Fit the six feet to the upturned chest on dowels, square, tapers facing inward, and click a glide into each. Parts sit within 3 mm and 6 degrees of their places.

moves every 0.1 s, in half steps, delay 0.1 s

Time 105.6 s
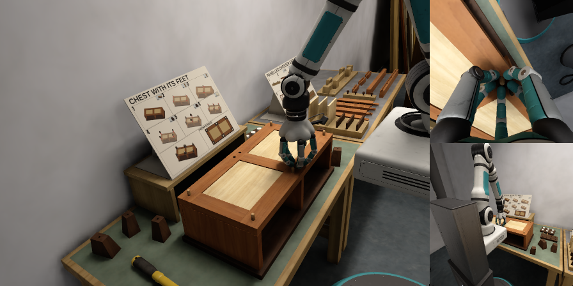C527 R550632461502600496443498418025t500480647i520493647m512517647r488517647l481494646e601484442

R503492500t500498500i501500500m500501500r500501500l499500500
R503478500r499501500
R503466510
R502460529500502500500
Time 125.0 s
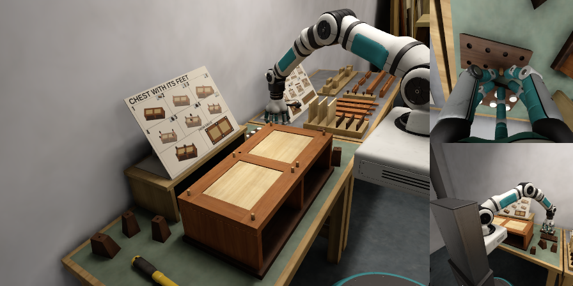C527 R555661586500600500403500477027t500478646i521493646m513517647r487517646l479493647e591543509

R502528499t500501500i499500500m499499500r501499500l502501500
R500522497t500504500i496501500m497496500r503497500l505502500
R500516497
Rt500504500i496501500m497496500r503497500l505502500
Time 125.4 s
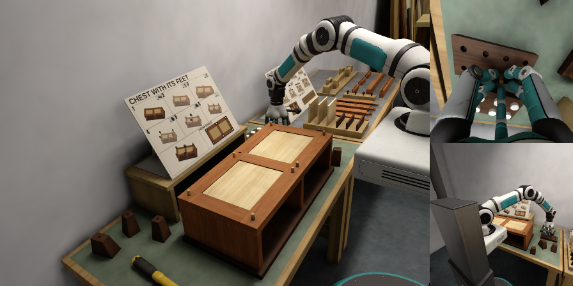C527 R555668586500600500403500477023t500480646i519494646m511516647r488516646l481494647e590546510

Rt500504500i496501500m497496500r503496500l505502500
R502498499t500504500i496501500m497496500l505502500
Rt500504500i495502500m497496500r503496500l505502500
Rt500504500i495502500m497495500r503496500l506502500
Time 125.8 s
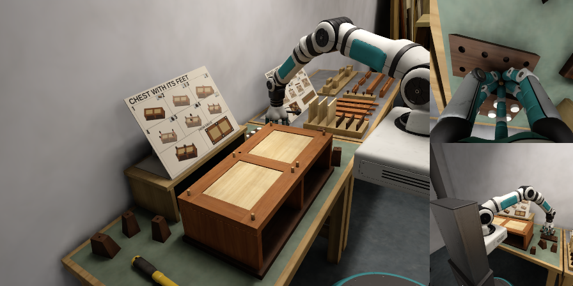C527 R555668586500600500403500477012t500486646i514495647m508511647r492512647l488496647e590547510

Rt500504500i495502500m497495500r503496500l506501500
Rt500505501i495502500m496495500r503495500l507502501
Rt500500499i499500500m499499499r504495500l502500499
Rt500499499i499500499r505493501
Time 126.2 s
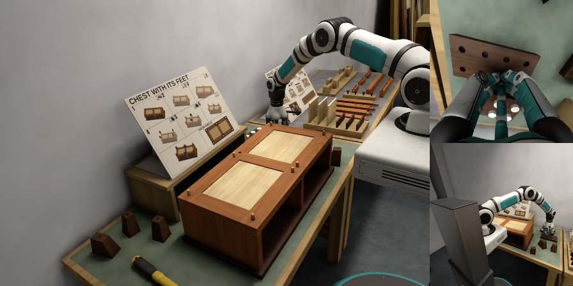C527 R555668586500600500403500477007t500488648i512496648m507509649r493509648l490497650e590547510

Rt500505498i493502497m495493496r504494498l509503496
Rt500510496i487504493m491488493r506491492l514505493
Rt500513494i483506490m489485490r509488487l519507490
Rt500510495i486505492m491488492r508489490l516505492
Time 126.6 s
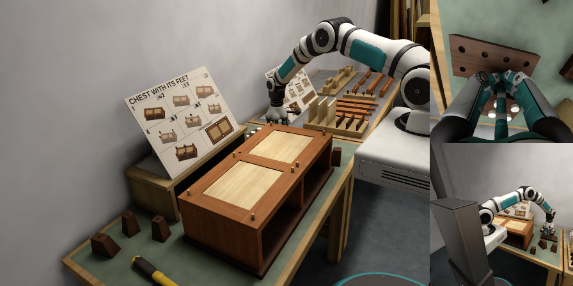C527 R555668586500600500403500477005t500489647i511496648m506508648r495508649l491497649e590547510

R500494497m491487491l516505491
R500488497t500510495i486504492
R502480499i485504491l517505490
R502474499m491486490r508489491
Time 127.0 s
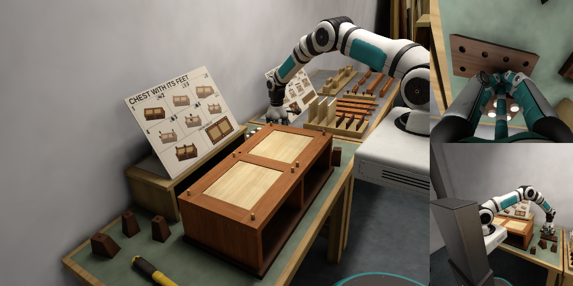C527 R555666586500600500403500477004t500489647i511497648m506508648r495508647l491497649e590545509

R500470500t500511494r508488491
R502472499
R500482497i484505490l518505489
Rm490485490
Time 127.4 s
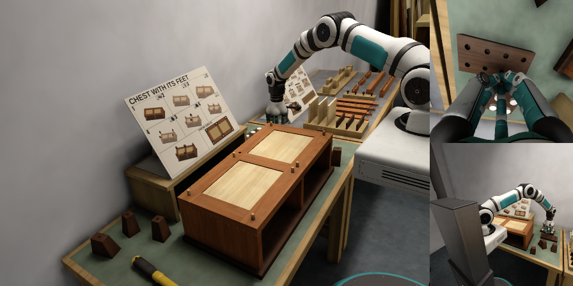C527 R555661586500600500403500477004t500489647i511497648m506508648r495508647l491497649e591542508

Rr509488491l519505489
Rt500512493m490485489r509488490
R502496499i483505489m490484489r509487490l519505488
R502484499l520505488
R500468497500498500500i482505489
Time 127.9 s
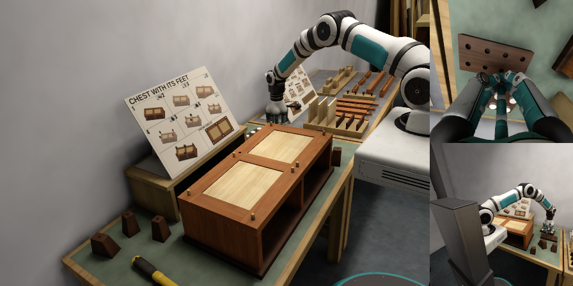C527 R555660586500600500403500477004t500489647i511497648m506508648r495508647l491497649e591541508

R497442490500494500500m489483488
R491418482502490499500
R483404465502486499500
R473400448500482500500
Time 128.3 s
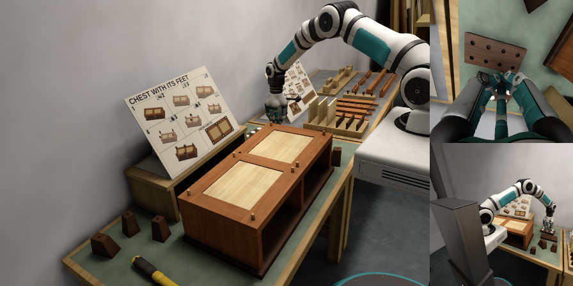C527 R554647583500600501404500472004t500489647i511497648m506508648r495508647l491497649e591528503

R465406434500480500500
R458420421500478500500
R455434411499478498500
R450444405499476498500m490483488l521505487
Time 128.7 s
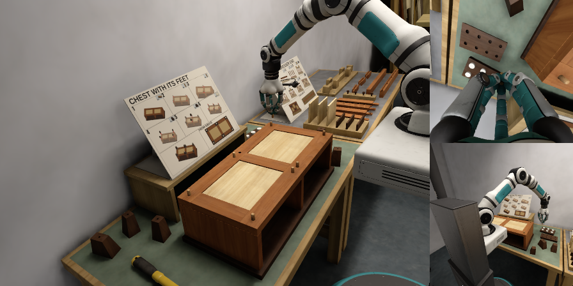C527 R544626565500600501411501455004t500489647i511497648m506508648r495508647l491497649e590512489

R448454401500476500500
R448462399500476500500
R447470397500474500500
R446476395500474500500
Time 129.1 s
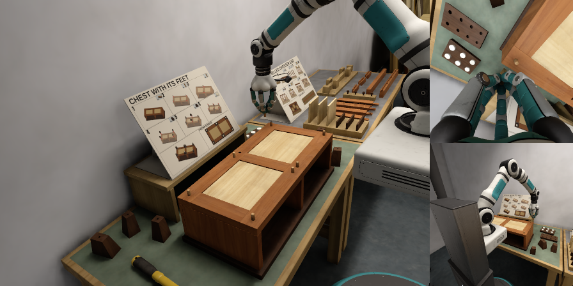C527 R532618543500600502421502439004t500489647i511497648m506508648r495508647l492497649e588501475

R446480395499476498500
R446480395497478500500
R446482395498480501500
R447486397500480500500
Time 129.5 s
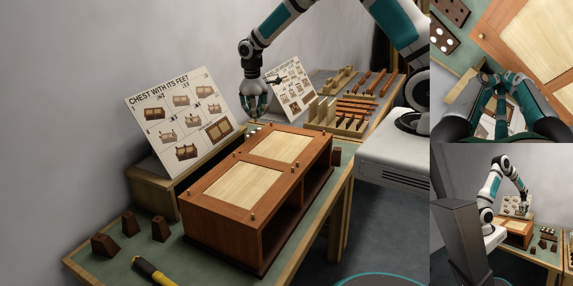C527 R521614522500600502431502427004t500489647i511497648m506508648r495508647l492497649e586496464

R447490397500482500500
R450496400498486501500
R458504414498490501500
R468514434498494501500
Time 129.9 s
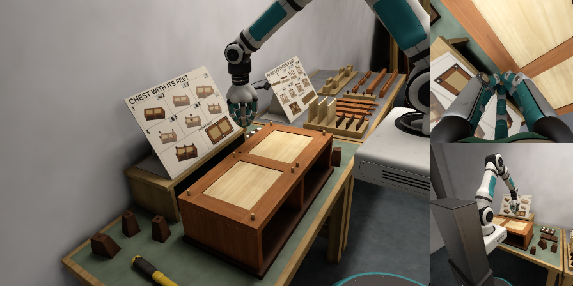C527 R510613500500600503441502419004t500489647i511497648m506508648r495508647l492497649e583495455

R481524462498496501500
R492530483
R501526494
R504518499500500500500
